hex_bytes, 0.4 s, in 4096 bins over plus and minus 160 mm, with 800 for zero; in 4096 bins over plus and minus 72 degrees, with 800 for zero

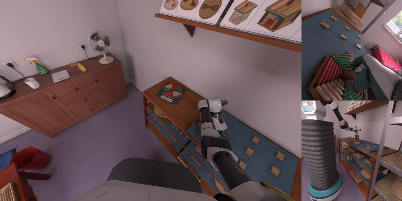R 461 687 316, 0 100 0, 45 0 -89, 39, tips 14 19 124, 24 74 126, 6 73 126, -10 42 57, -22 42 52. Base. Camera 1559, 0 76 65, 100 0 0

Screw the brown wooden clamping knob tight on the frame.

7F27FF8017FB80530993580C8107FF8008008008007F08008028018357F87FA823800800800
